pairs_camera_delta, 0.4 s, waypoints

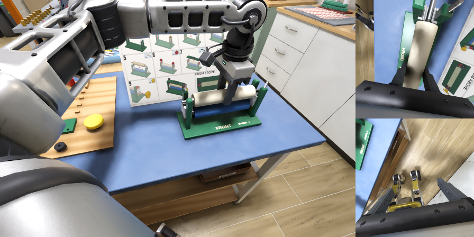R 279 63 140, 0 68 73, 85 39 -36, 110. L 139 -69 466, 0 68 73, -23 -71 66, 39. Base. Head 32 47. Camera 1266, 0 -68 -73

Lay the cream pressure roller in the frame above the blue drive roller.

R: position x=+0 y=+0 z=+0 | L: position x=+0 y=+6 z=+6 rotation rx=+0.0 ry=+0.0 rz=-0.1 grip=-14 | base forward=+0 left=+0 turn_left=+0.0
